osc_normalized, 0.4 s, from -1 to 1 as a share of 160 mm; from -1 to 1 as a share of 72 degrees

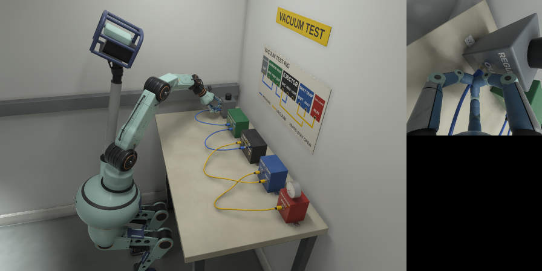R 581 365 51, 63 -6 -77, 31 -89 32, 1, tips 0 -10 133, 3 3 129, -9 7 134. Base. Camera 75 -1176 911, 22 81 -55, 97 -25 2

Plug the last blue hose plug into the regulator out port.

[-0.027, -0.002, 0.002, 0.000, 0.000, 0.000, 1.00, 0.000, 0.000, 0.000, 0.000, 0.000, 0.000, 0.000, 0.000, 0.000, 0.000, 0.000, 0.000]
